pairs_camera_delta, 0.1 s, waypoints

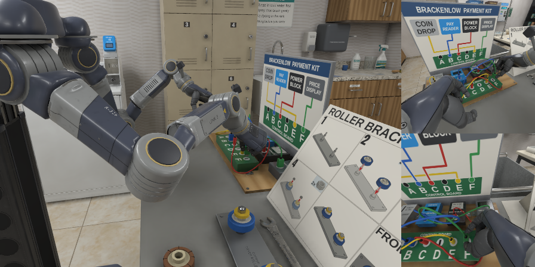R 158 45 857, -9 52 85, 98 21 -3, 5, tips 7 32 124, 16 59 125, 7 45 63, -10 43 56, -22 42 51. L 15 -67 989, 6 97 -25, -99 4 -11, 19, tips 16 -23 124, 15 -71 125, 7 -44 74, -10 -41 66, -21 -39 60. Base. Camera 426, 0 -94 -35

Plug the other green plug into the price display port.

R: position x=+0 y=+7 z=+2 rotation rx=+0.0 ry=-0.9 rz=+0.9 grip=-5 thumb thumb_x=+5 thumb_y=+12 thumb_z=-3 index index_x=+2 index_y=-11 index_z=-4 middle middle_x=+0 middle_y=+0 middle_z=+0 ring ring_x=+0 ring_y=+0 ring_z=+0 little little_x=+0 little_y=+0 little_z=+0 | L: position x=+0 y=+0 z=+0 grip=+1 thumb thumb_x=+1 thumb_y=+0 thumb_z=+0 index index_x=+0 index_y=+0 index_z=+0 middle middle_x=+0 middle_y=+0 middle_z=+0 ring ring_x=+0 ring_y=+0 ring_z=+0 little little_x=+0 little_y=+0 little_z=-2 | base forward=+0 left=+1 turn_left=+0.0
